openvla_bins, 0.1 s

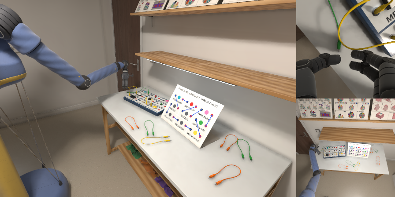R -239 -113 1705, -2 91 42, -1 42 -91, 21, tips 0 -23 158, 15 21 160, -15 20 160. Base. Camera 691, 1 -91 -42

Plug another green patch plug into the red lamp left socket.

127 125 133 127 129 128 36 128 128 128 128 128 128 128 128 128 128 128 128
